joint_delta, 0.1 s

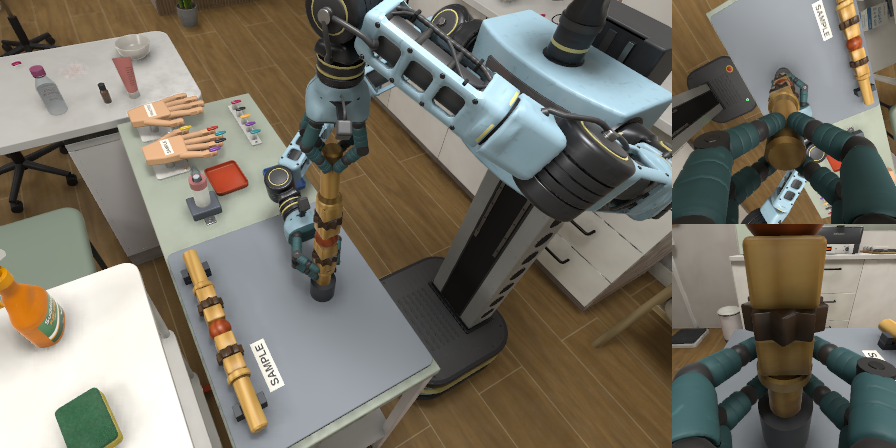R joints 39 36 -61 76 140 -54 -10, 485 -12 109, 0 99 -17, 100 0 0, 28, tips 18 -22 130, 19 23 131, -19 21 131, -19 -19 131. L joints 114 3 -83 59 107 -109 -145, 487 -13 410, 0 0 -100, 90 -43 0, 1, tips 19 10 130, 19 -7 129, -19 -8 129, -19 12 130. Torso joints 684. Base. Camera 732 381 825, -35 -52 -78, -87 48 7

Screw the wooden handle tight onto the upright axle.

R500501500501500499500485t500529486i500454467m500455468r500543470 L492502509508487499410499t500491496i500512494m500513494r500484493 B500500500
